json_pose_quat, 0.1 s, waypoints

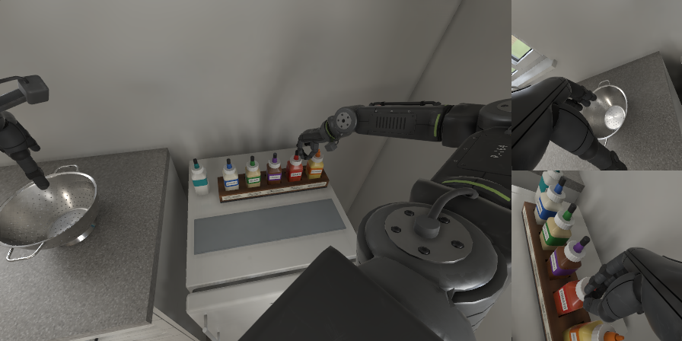R 408 -536 179, 0 0 -100, 99 15 0, 4, tips 13 30 104, 20 45 105, 5 48 105, -8 35 48, -18 35 43. L 510 31 448, 0 0 -100, -100 0 0, 81, tips 13 10 103, 18 -89 104, 3 -90 105, -11 -90 102, -24 -88 86. Base. Head -42 47. Camera 113 -55 690, 51 -45 -73, -67 -75 0
{"right": {"position": [0.408, -0.536, 0.179], "rotation": [0.002, -0.653, -0.757, 0.002], "gripper": 0.004, "thumb": [0.013, 0.030, 0.104], "index": [0.020, 0.045, 0.105], "middle": [0.005, 0.048, 0.105], "ring": [-0.008, 0.035, 0.048], "little": [-0.018, 0.035, 0.043]}, "left": {"position": [0.510, 0.031, 0.448], "rotation": [0.000, 0.708, -0.707, -0.001], "gripper": 0.081, "thumb": [0.013, 0.010, 0.103], "index": [0.018, -0.089, 0.104], "middle": [0.003, -0.090, 0.105], "ring": [-0.011, -0.090, 0.102], "little": [-0.024, -0.088, 0.086]}, "base": [0.000, 0.000, 0.000], "head": [-0.728, 0.819]}

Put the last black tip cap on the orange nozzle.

{"right": {"position": [0.405, -0.608, 0.191], "rotation": [0.000, -0.653, -0.757, -0.001], "gripper": 0.000, "thumb": [0.014, 0.039, 0.101], "index": [0.019, 0.041, 0.103], "middle": [0.005, 0.044, 0.103], "little": [-0.018, 0.034, 0.044]}, "left": {"position": [0.510, 0.032, 0.448]}, "base": [0.000, 0.000, 0.001], "head": [-0.726, 0.818]}
